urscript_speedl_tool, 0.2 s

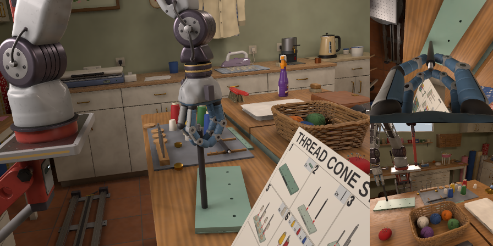R 23 257 750, 1 100 0, 91 -1 42, 9, tips 18 -13 146, 18 12 146, -18 6 143, -18 -4 143. Base. Camera 458, -2 27 96, 100 8 0

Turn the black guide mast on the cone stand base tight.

speedl(in_tool([0.007, -0.037, 0.000, -0.01, -0.01, 2.17]), a=5)
rq_move(255)
set_thumb([0.000, 0.000, 0.000])
set_index([0.000, 0.001, 0.005])
set_middle([0.000, 0.007, 0.007])
set_ring([0.000, -0.007, 0.007])
set_base([0.000, 0.000, 0.00])
